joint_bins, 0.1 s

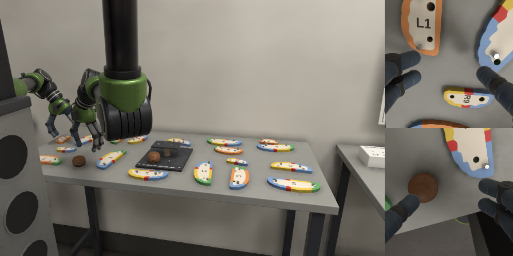R joints -39 1 99 24 -68 141, 399 96 83, 0 0 -100, -24 -97 0, 62, tips 0 -40 145, 12 39 146, -12 39 146. L joints 19 20 70 39 -96 81, 569 314 52, 0 0 -100, 14 -99 0, 59, tips 0 38 145, 12 -37 146, -12 -37 146. Torso joints 718. Base. Camera -424 -450 452, 93 19 -32, 20 -98 0

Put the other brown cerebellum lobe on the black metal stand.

128 128 128 128 128 128 126 128 128 128 128 128 128 128 128 128 128 128 129 128 128 128 119 128 128 128 128 128 128 128 128 128 128 127 136 128
